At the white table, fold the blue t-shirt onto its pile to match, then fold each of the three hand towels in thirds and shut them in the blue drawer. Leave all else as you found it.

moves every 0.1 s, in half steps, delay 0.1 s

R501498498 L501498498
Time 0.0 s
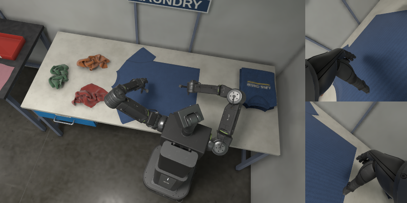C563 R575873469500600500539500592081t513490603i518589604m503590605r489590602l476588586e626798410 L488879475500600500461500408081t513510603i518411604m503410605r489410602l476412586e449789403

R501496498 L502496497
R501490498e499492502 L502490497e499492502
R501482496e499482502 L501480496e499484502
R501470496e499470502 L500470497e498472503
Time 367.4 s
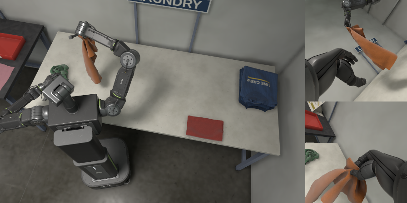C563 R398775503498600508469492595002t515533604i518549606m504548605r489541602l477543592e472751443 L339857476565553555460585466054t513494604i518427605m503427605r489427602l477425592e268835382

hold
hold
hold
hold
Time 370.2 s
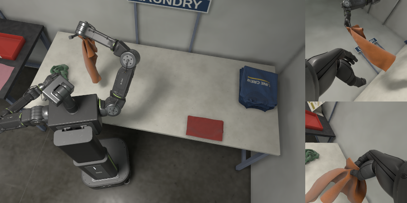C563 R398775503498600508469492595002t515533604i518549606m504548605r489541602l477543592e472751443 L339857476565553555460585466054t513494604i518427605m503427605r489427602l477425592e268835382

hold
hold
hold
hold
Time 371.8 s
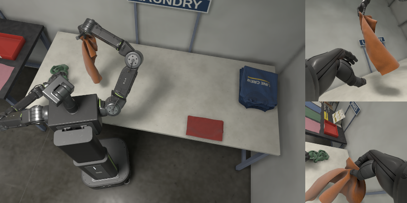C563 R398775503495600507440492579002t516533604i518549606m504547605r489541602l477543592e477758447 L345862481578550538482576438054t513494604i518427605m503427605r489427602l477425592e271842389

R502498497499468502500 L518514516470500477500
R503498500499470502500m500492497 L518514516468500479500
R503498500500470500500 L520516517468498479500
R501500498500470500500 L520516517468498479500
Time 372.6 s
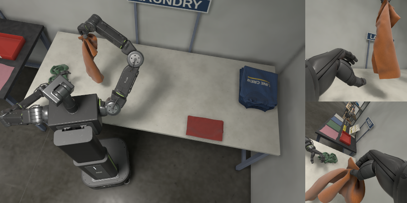C563 R398775503493600505417492555001t516534604i514549605m504546605r489541602l477543592e479764452 L351867487589538523499553415054t513494604i518427605m503427605r489427602l477425592e274845397

R502498497500468500500 L521516516470498477500
R501500498499470502500 L521516516470498477500
R501498498500470503500 L520516517468500476500
R501500498500470500500 L518516516470500477500
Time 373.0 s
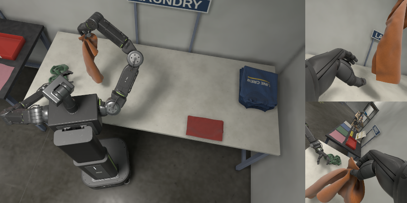C563 R398775503492600503408492538001t516534604i513548606m503546605r489541602l477542592e477767456 L354870490594528518507535407054t513494604i518427605m503427605r489427602l477425592e276848402

R502498497500470500500 L518516516470498477500
R501498498500470500500e483506512 L519516514470498477500
R501498496500470500500 L521516516468498476500
R501500498500470500500e481494506 L521516516470500477500
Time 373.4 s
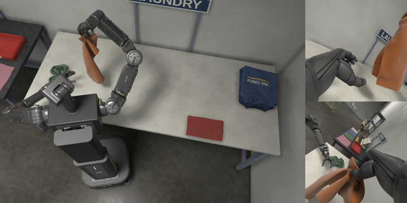C563 R398775503492600502403491524001t517534604i513549606m503546605r489541602l477542592e476768457 L357873493597520514510520403054t513494604i518427605m503427605r489427602l477425592e277849405

R501500498500470500500 L519516514470500480500
R501498498 L513512510478500486500
R502498497500488500500
L503502500495498496500
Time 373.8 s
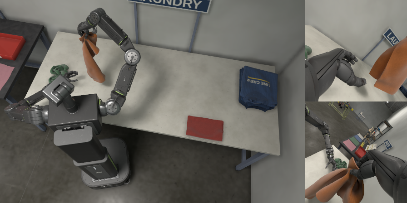C563 R398775503492600501401492509000t517534604i513549606m503546604r489541602l477542592e473768458 L360875495599510512512502401054t513494604i518427605m503427605r489427602l477425592e279849409

hold
hold
L501498498
hold
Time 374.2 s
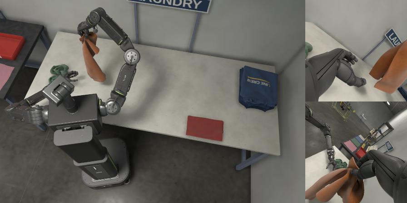C563 R399775502492600500401491507000t517534604i513549606m503546604r489541602l477542592e473768459 L360875495599509512512500401054t513494604i518427605m503427605r489427602l477425592e279850409

hold
hold
hold
hold
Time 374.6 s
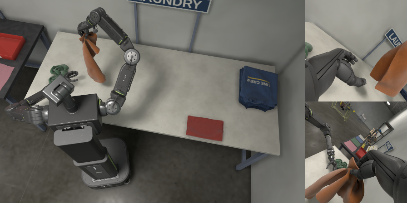C563 R399775503492600500401492507000t517534604i513549606m503546604r489541602l477542592e473768459 L360875496599509512513500401054t513494604i518427605m503427605r489427602l477425592e279850409

hold
hold
hold
hold
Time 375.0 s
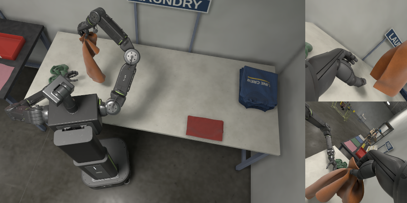C563 R399775503492600500401492507000t517534604i513549606m503546604r489541602l477542592e473768459 L360875496599509512513500401054t513494604i518427605m503427605r489427602l477425592e279850409

hold
hold
hold
hold
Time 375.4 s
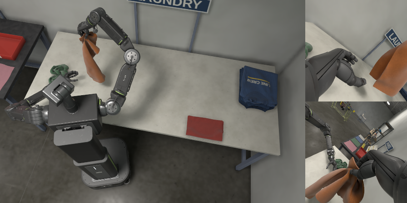C563 R399775503492600500401492507000t517534604i513549606m503546604r489541602l477542592e473768459 L360875496599509513513500401054t513494604i518427605m503427605r489427602l477425592e279850409

hold
hold
hold
hold
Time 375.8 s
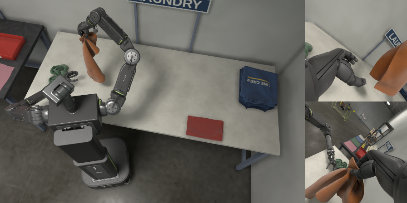C563 R399775503492600500401492507000t517534604i513549606m503546604r489541602l477542592e473768459 L360875496599509513513500401054t513494604i518427605m503427605r489427602l477425592e279850409

hold
hold
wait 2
L524504495500504500500t500499500r500501500l500502500
L546510492500506497500t500493500i500503500m500502500r500503500l500503500
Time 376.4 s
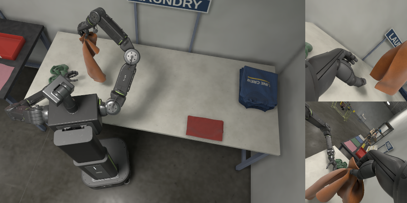C563 R399775503492600500401492507000t517534604i513549606m503546604r489541602l477542592e473768459 L360875496599509512513500401054t513494604i518427605m503427605r489427602l477425592e279850409

L567514490501508496500t500497500i500502500r500502500l500501500
L573516489501508496500t500494500i500503500r500504500l500502499
L576516489501510496500t501486498i500508499m500505499l500500499
L574516488501510496500t500497500i500505500m500505500r500504500l499498498
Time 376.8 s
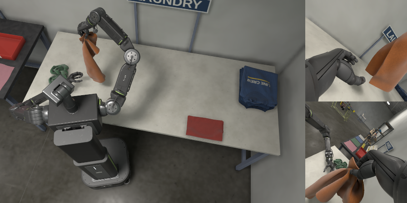C563 R399775503492600500401492507000t517534604i513549606m503546604r489541602l477542592e473768459 L370877494599506508508500400046t513488604i518430605m503429605r489430602l478432593e283854412

L574516488501510496500t500499500i500502500m500501500l499498498
L571516488501508496500t499505501m500502501l499500499
L552510491500506497500l500501499
L530506493
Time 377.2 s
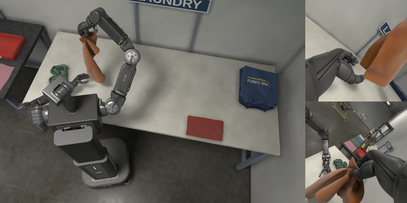C563 R399775503492600500401492507000t517534604i513549606m503546604r489541602l477542592e473768459 L381880493600504503503500400039t513485604i518434605m503433605r489433602l477431592e290859415

Lt500501500
hold
hold
hold
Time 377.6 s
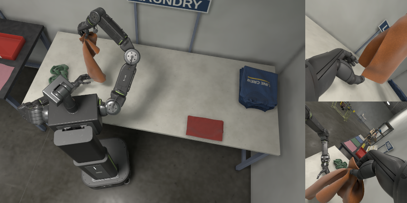C563 R399775503492600500401492507000t517534604i513549606m503546604r489541602l477542592e473768459 L384881492600503502502500400040t512487605i518434605m503434606r489433602l477432591e292860416

hold
hold
L498498499
hold
hold
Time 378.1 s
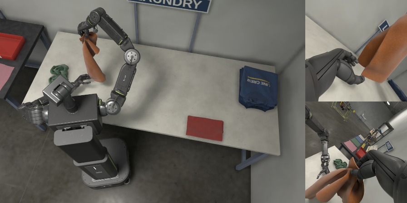C563 R399775503492600500401492507000t517534604i513549606m503546604r489541602l477542592e473768459 L384881493600503502502500400040t512487605i518434605m503434606r489433602l477432591e292860416

hold
hold
hold
hold
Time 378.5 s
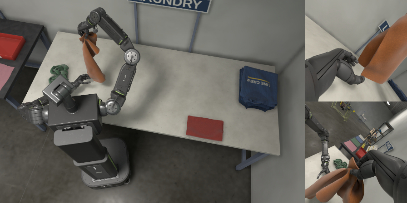C563 R399775503492600500401492507000t517534604i513549606m503546604r489541602l477542592e473768459 L384881493600503502502500400040t512487605i518434605m503434606r489433602l477432591e292860416

hold
hold
hold
hold
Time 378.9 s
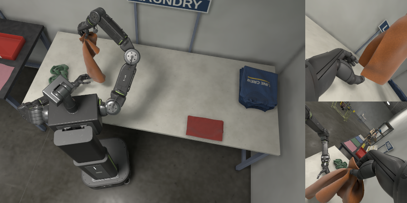C563 R399775503492600500401492507000t517534604i513549606m503546604r489541602l477542592e473768459 L384881493600503502502500400040t512487605i518434605m503434606r489433602l477432591e292860416

L501498498
L510498497
L518496499t500501500m500499500
L527494498
L531492498i500499500r500499500l500499500
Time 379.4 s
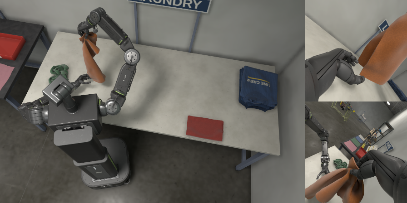C563 R399775503492600500401492507000t517534604i513549606m503546604r489541602l477542592e473768459 L385881493600503502502500400040t512487605i518434605m503434606r489433602l477432591e292861417

L531492498
L531492498
L521494498
hold
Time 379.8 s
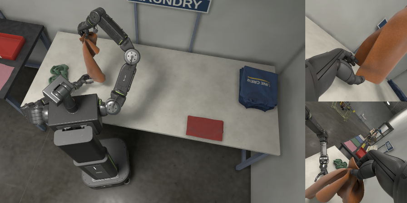C563 R399775503492600500401492507000t517534604i513549606m503546604r489541602l477542592e473768459 L390880493600503502502500400041t512487605i518433605m503434606r489433602l477431591e295863417

hold
hold
hold
hold
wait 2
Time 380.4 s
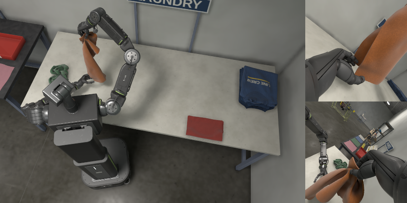C563 R399775503492600500401492507000t517534604i513549606m503546604r489541602l477542592e473768459 L391879493600503502502500400041t512487605i518433605m503434606r489433602l477431591e296864417

hold
hold
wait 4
L515502496t500499500m500501500r500502500l500501500
L529504494t501494499i500503500m500502499r500503500l500503500
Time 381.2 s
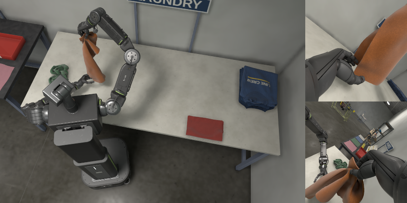C563 R399775503492600500401492507000t517534604i513549606m503546604r489541602l477542592e473768459 L391879493600503502502500400041t512487605i518433605m503434606r489433602l477431591e296864417

L540506493t500498500i500502500m500503500r500502500
L543504492t500493499i500504500m500503500r500502500
L530504493t501484497i500508499m500505499r500506500l500505500
L519502494t500502500i500501500m500500499r500501500l500500501
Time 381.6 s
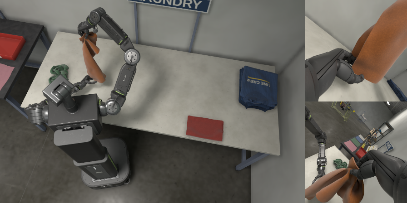C563 R399775503492600500401492507000t517534604i513549606m503546604r489541602l477542592e473768459 L398880492600503502502500400027t513478603i518439605m503438605r489437602l477435591e301867417

Lt500507501m500498500l500499500
Ll500498500
Lm500499501
Li500499500
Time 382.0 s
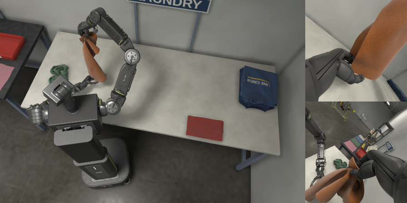C563 R399775503492600500401492507000t517534604i513549606m503546604r489541602l477542592e473768459 L398881492600503502502500400035t513484604i518437605m503436605r489436602l477434592e302868417

Lt500497500i500502500m500502500r500503500l500503500
Lt500493500r500506500l500506500
Lt501482496i500508499m500504499
Lt502473491i499514497m500508498r500504500l500504500
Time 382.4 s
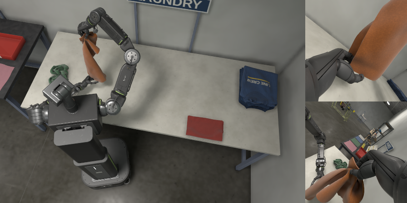C563 R399775503492600500401491507000t517534604i513549606m503546604r489541602l477542592e473768459 L398881492600503502502500400029t513480604i518439605m503438605r489440602l477439592e302868417

Lt502476491i499514497m500509498r500504500l500504500
Li500510497m500507498r500504500l500505500
Lt501491497i500508498m500505499r500505500l500505500
Li500509498m500504500r500504500l500504500
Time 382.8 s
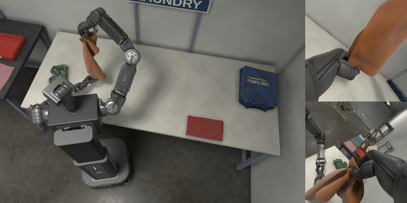C563 R399775503492600500401492507000t517534604i513549606m503546604r489541602l477542592e473768459 L398881492600503502502500400000t514460599i517448604m503447603r489445602l477444592e302868417

Lt501491496i500510497m500504500r500504500l500503500
Lt501488495i500513496m500505500r500504500l500504500
Lt501487494m500505499
Li499514495r500503500l500503500
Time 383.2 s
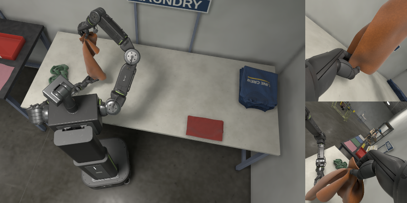C563 R399775503492600500401492507000t517534604i513549606m503546604r489541602l477542592e473768459 L398881492600503502502500400000t515459600i519449605m503451604r489451602l477449592e302868417

Lt501486493i498515495m501504499r500503500l500503500
hold
Lt502486492i498516494m500503499l500502500
Lt502485492i499517494m500503499r500502500l500502500
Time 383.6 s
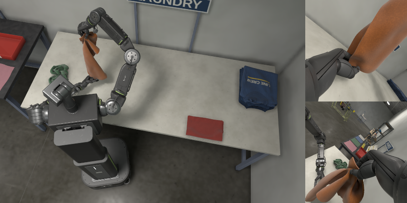C563 R399775503492600500401492507000t517534604i513549606m503546604r489541602l477542592e473768459 L398881492600503502502500400000t514459600i518449605m504455603r489454602l477452592e302868417

hold
hold
Lt503484491i499518493m500502499r500502500l500501500
Lm500502500l500501500
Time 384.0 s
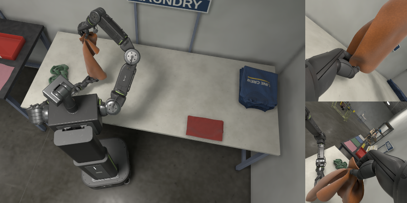C563 R399775503492600500401492507000t517534604i513549606m503546604r489541602l477542592e473768459 L398881492600503502502500400000t514458600i518449606m504457602r489455602l477454592e302868417

hold
Lt502484492l500501500
hold
Lm500502499l500501500
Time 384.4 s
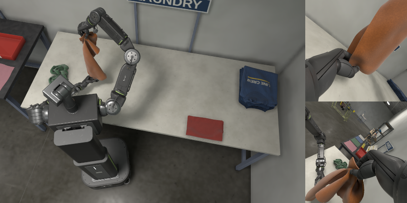C563 R399775503492600500401492507000t517534604i513549606m503546604r489541602l477542592e473768459 L398881492600503502502500400000t514456600i521450606m504458603r489457602l477455592e302868417

Lt502484491i496518493r500501500l500501500
hold
Lm500503499r500501500l500501500
Li492512495r500501500l500501500
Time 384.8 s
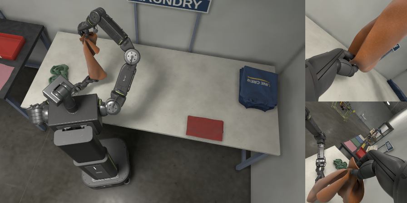C563 R399775503492600500401492507000t517534604i513549606m503546604r489541602l477542592e473768459 L398881492600503502502500400000t513454599i524456604m503457603r489458602l476456592e302868417

hold
hold
Li498515493r500501500l500501500
Lm502505498
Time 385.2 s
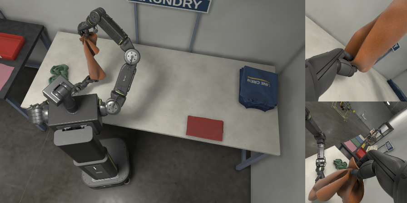C563 R399775503492600500401492507000t517534604i513549606m503546604r489541602l477542592e473768459 L398881492600503502502500400000t510453598i518454605m502456604r489459602l476457592e302868417

hold
hold
hold
hold
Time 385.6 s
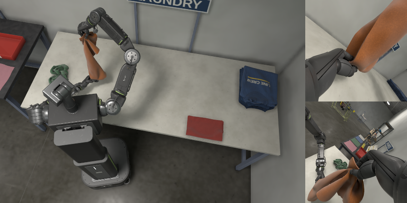C563 R399775503492600500401492507000t517534604i513549606m503546604r489541602l477542592e473768459 L398881492600503502502500400000t510453599i518454605m502456604r489459602l476458592e302868417

hold
hold
hold
hold
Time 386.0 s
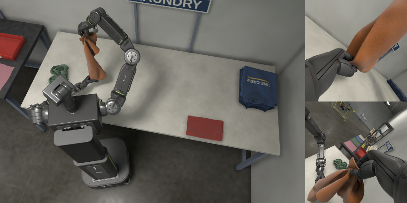C563 R399775503492600500401492507000t517534604i513549606m503546604r489541602l477542592e473768459 L398881492600503502502500400000t510453599i518454605m502456604r489459602l476458592e302868417

hold
hold
hold
hold
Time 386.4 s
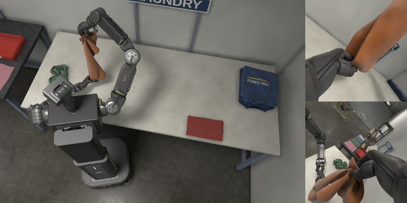C563 R399775503492600500401492507000t517534604i513549606m503546604r489541602l477542592e473768459 L398881492600503502502500400000t510453599i518454605m502456604r489459602l476458592e302868417

hold
hold
hold
hold
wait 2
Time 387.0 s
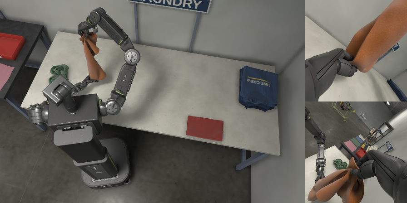C563 R399775503492600500401492507000t517534604i513549606m503546604r489541602l477542592e473768459 L398881492600503502502500400000t510453599i518454605m502456604r489459602l476458592e302868417

hold
hold
hold
R523520500500510500500 L477482500498494509500
R548542503500522500500 L456466505496490515500
